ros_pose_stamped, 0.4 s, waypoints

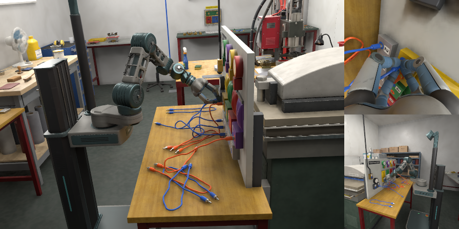R 634 132 976, 78 -23 -58, 45 -44 78, 5, tips 0 -17 154, 8 0 156, 0 8 156, -21 0 157. Base. Camera 522 -1462 1522, -8 93 -36, 100 6 -7
pose: {position: {x: 0.6337, y: 0.1318, z: 0.9762}, orientation: {x: 0.783, y: 0.419, z: 0.329, w: 0.321}}
gripper: {position: 0.0054}
thumb: {thumb_x: 0.0000, thumb_y: -0.0165, thumb_z: 0.1535}
index: {index_x: 0.0075, index_y: 0.0000, index_z: 0.1562}
middle: {middle_x: 0.0000, middle_y: 0.0079, middle_z: 0.1560}
ring: {ring_x: -0.0209, ring_y: 0.0000, ring_z: 0.1568}
base: {forward: 0.0000, left: 0.0000, turn_left: 0.000}

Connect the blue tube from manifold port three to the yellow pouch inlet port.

pose: {position: {x: 0.6472, y: 0.1311, z: 0.9749}, orientation: {x: 0.783, y: 0.417, z: 0.332, w: 0.322}}
gripper: {position: 0.0000}
thumb: {thumb_x: 0.0000, thumb_y: 0.0162, thumb_z: 0.1287}
index: {index_x: -0.0416, index_y: 0.0000, index_z: 0.1002}
middle: {middle_x: 0.0000, middle_y: -0.0410, middle_z: 0.1001}
ring: {ring_x: 0.0320, ring_y: 0.0000, ring_z: 0.1048}
